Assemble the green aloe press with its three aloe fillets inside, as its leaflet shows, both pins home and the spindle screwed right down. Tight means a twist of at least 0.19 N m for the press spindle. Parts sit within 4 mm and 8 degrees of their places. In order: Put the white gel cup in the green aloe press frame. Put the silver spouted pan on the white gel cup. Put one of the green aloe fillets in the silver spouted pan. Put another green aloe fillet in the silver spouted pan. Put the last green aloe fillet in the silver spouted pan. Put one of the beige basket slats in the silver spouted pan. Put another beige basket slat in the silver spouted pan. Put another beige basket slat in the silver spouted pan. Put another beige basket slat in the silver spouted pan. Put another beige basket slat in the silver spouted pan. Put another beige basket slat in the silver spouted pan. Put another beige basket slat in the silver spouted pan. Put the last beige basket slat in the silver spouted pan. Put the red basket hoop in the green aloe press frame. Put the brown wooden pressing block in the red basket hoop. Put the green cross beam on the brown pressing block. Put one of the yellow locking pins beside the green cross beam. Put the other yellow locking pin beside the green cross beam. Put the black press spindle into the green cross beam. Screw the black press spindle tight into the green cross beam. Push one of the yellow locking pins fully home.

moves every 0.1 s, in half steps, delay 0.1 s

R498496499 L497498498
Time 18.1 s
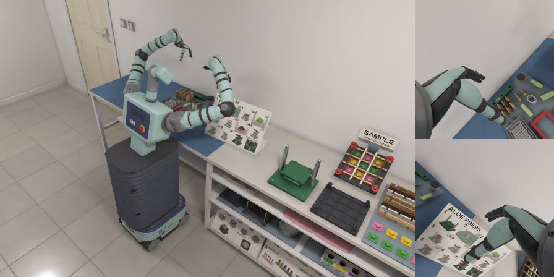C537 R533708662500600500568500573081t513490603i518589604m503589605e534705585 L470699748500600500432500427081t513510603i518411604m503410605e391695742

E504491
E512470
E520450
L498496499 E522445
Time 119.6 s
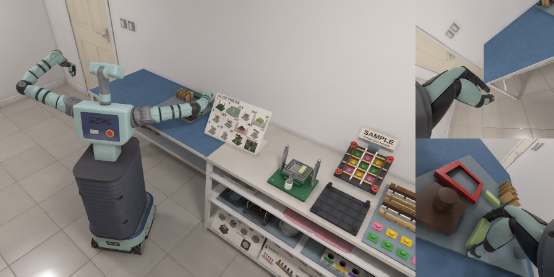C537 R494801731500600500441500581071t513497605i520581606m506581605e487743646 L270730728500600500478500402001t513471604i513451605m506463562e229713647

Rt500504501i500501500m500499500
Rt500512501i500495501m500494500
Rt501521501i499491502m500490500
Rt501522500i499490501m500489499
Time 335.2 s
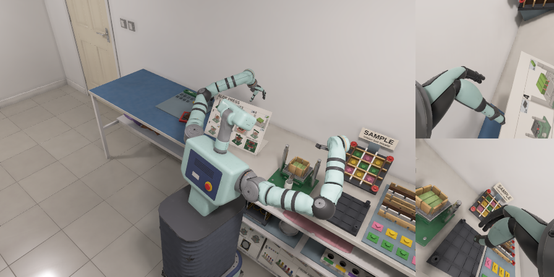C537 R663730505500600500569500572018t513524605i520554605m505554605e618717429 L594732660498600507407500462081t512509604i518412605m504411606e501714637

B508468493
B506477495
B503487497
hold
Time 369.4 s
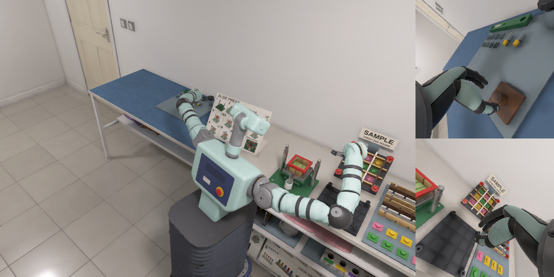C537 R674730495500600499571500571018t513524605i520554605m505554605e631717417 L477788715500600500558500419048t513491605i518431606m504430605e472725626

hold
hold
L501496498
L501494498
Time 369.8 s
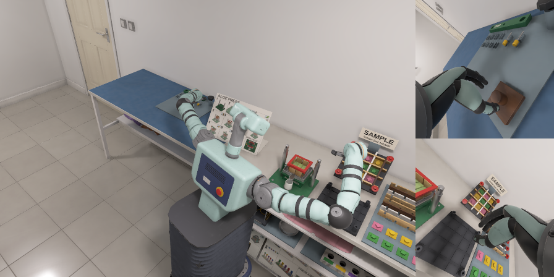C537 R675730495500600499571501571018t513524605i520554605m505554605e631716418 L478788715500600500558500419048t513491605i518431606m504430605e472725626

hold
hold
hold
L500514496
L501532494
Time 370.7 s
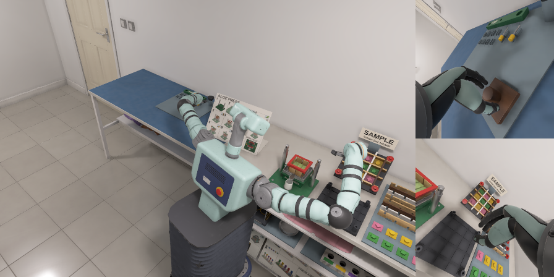C537 R675730495500600499571500571018t513524605i520554605m505554605e631716418 L478795715500600500558500419048t513491605i518431606m504430605e474728627

L499504497
hold
hold
Lt500497500i500502500m500503500
Lt500491500i500508500m500508500
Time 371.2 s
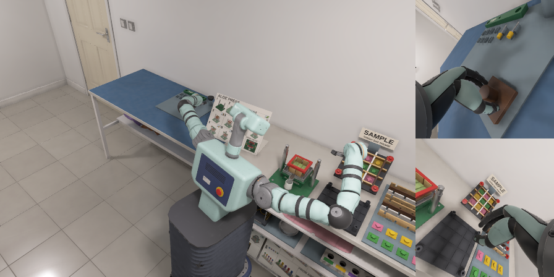C537 R675730495500600499571500571018t513524605i520554605m505554605e631717418 L478798715500600500558500419048t513490605i518431606m504430605e474728627

Lt500488500i500512500m500512500
Lt500488500i500512500m500512500
Lt500498500i500502500m500501500
Lt500494499i500504499m500501500
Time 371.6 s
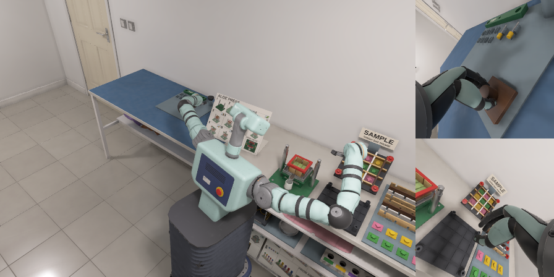C537 R675730495500600499571500571018t513524605i520554605m505554605e631716418 L478798715500600500558500419026t513480605i518441606m504442606e474728627

Lt501489497i500507498m500502499
Lt501487496i499509497m500504498
hold
Lt501487497i499511498m500505499
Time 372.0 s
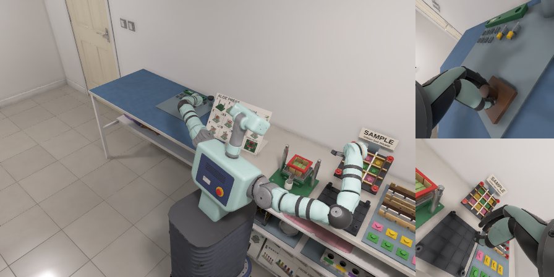C537 R675730495500600499571500571018t513524605i520554605m505554605e631717418 L478798715500600500558500419024t513478604i518442605m504442605e474728627

Li500510498
hold
hold
L499488497
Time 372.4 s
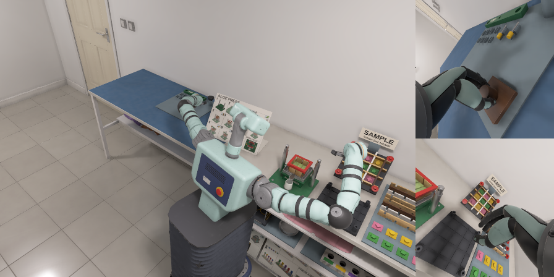C537 R675730495500600499571500571018t513524605i520554605m505554605e631717418 L478798715500600500558500419024t513479604i518442605m503443605e474728627

L499480497
L499468497
L499460497
L499464497
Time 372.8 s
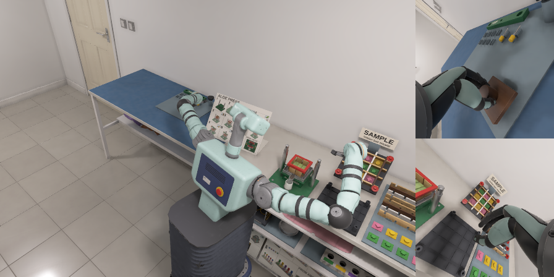C537 R675730495500600499571500571018t513524605i520554605m505554605e631717418 L478793715500600500559500419024t513479604i518442605m503443605e473727626

L499474497
hold
hold
hold
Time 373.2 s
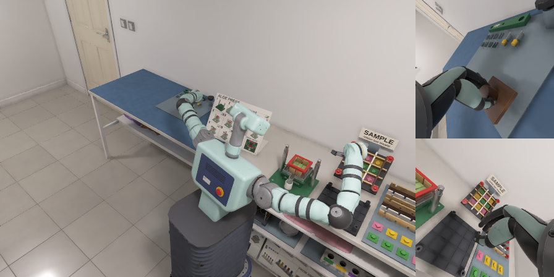C537 R675730495500600499571500571018t513524605i520554605m505554605e631716418 L478789715500600500558500419024t513479604i518442605m503443605e472725626

L506480487500504500500
L514460471500508500500
L524438454501512498500
L530420441501516498500
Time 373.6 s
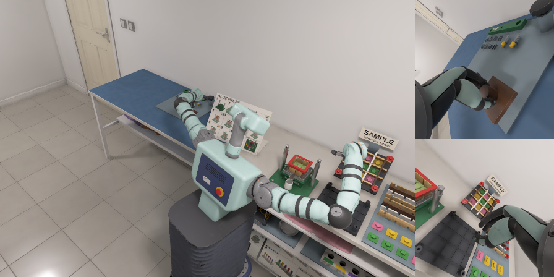C537 R675730496500600499571501571018t513524605i520554605m505554605e631717418 L480784711500600500555500417024t513479604i518442605m503443605e469723623

L536414435500518500500
L543418432500516500500
L549426429498514499500e466490467
L555434428497514501500
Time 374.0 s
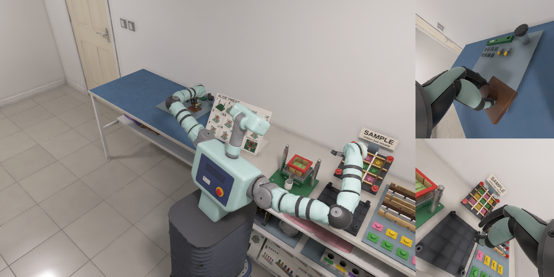C537 R675730495500600499571500571018t513524605i520554605m505554605e631716418 L488767697500600502544502410024t513478604i518442605m503443605e458715614

L562442428498516499500
L566452428498518499500
L572462427498522499500
L575468426497528501500
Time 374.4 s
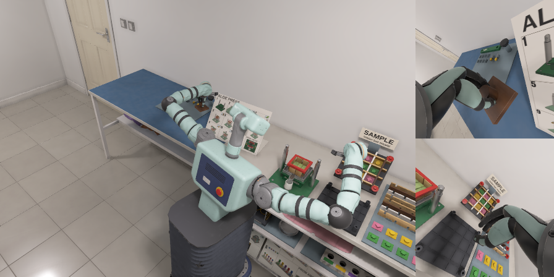C537 R675730495500600499571501571018t513524605i520554605m505554605e631716418 L502756681500600502532502405023t513478604i518442605m503443605e453714608

L579476427497528501500
L582482426498524499500
L584484427497522498500
L584484427497520498500
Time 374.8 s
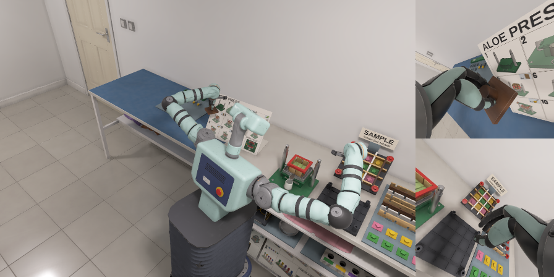C537 R675730495500600499571500571018t513524605i520554605m505554605e631716418 L519751665500600502514502401023t513479604i518442605m503443605e453713608

L585484426498520499500
L585484426498522499500
L584484427498522499500
L584484427498520499500
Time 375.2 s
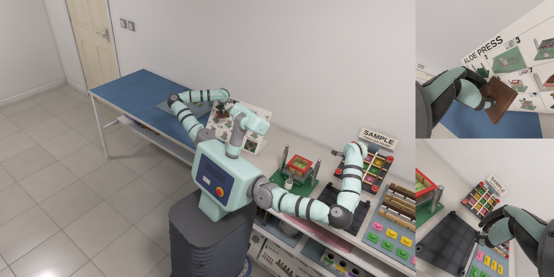C537 R675730495500600499571500571018t513524605i520554605m505554605e631716418 L537748649500600501498501400023t513479604i518442605m503443605e460713615

L585484426498520499500
L585486426498522499500e579492540
L582484426498522499500
L582484426500520500500
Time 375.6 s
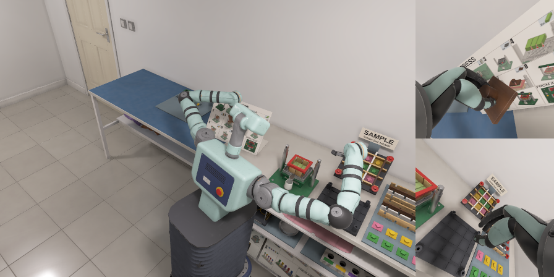C537 R675730495500600499571501571018t513524605i520554605m505554605e631716418 L555746632500600501482501402023t513479604i518442605m503443605e476713624

L581484428500520500500
L581484428498520499500
L581484428498520499500
L581484428499520497500
